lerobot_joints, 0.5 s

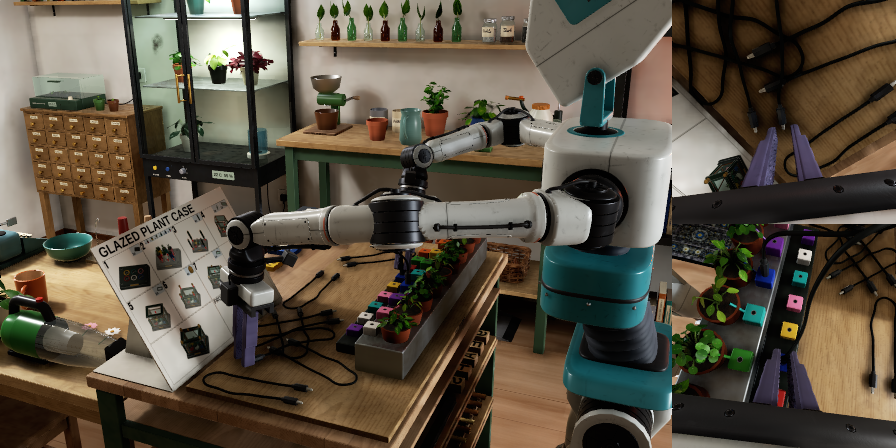R joints 90 38 -97 96 108 -61 -43, 470 -55 76, -4 47 -88, 100 8 0, 11. L joints 94 35 -113 47 -75 72 -111, 630 386 35, 10 2 -99, -86 51 -7, 22. Torso joints 399. Base. Camera -57 1386 721, 41 -85 -33, -90 -43 -3
{"right_j1.pos": 89.5, "right_j2.pos": 38.2, "right_j3.pos": -96.6, "right_j4.pos": 95.9, "right_j5.pos": 107.9, "right_j6.pos": -61.5, "right_j7.pos": -42.6, "right_grip.pos": 9, "left_j1.pos": 93.6, "left_j2.pos": 35.4, "left_j3.pos": -112.9, "left_j4.pos": 46.6, "left_j5.pos": -75.5, "left_j6.pos": 71.9, "left_j7.pos": -111.1, "left_grip.pos": 17, "t1.pos": 398.8, "forward.pos": 0.0, "left.pos": 0.0, "turn_left.pos": 0.0}

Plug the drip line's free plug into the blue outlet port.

{"right_j1.pos": 89.3, "right_j2.pos": 38.0, "right_j3.pos": -96.8, "right_j4.pos": 95.9, "right_j5.pos": 107.2, "right_j6.pos": -61.4, "right_j7.pos": -42.2, "right_grip.pos": 0, "left_j1.pos": 92.6, "left_j2.pos": 35.0, "left_j3.pos": -112.8, "left_j4.pos": 45.9, "left_j5.pos": -75.5, "left_j6.pos": 71.2, "left_j7.pos": -111.3, "left_grip.pos": 17, "t1.pos": 398.1, "forward.pos": 0.0, "left.pos": 0.0, "turn_left.pos": 0.0}
